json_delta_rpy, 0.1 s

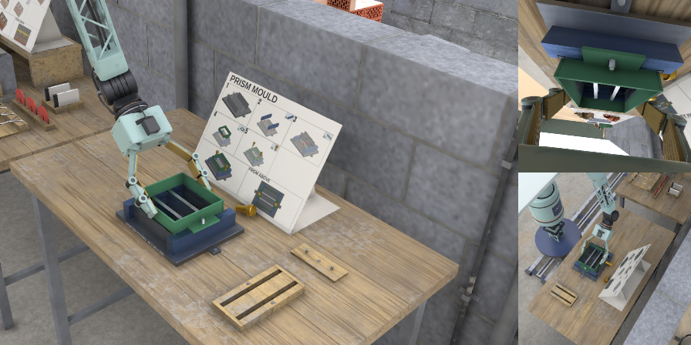R 677 -330 76, -6 -77 -64, 100 -8 0, 149. Base. Camera -119 -1275 912, 64 56 -52, 68 -73 5

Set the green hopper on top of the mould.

{"arm": {"grip": 0.98}}
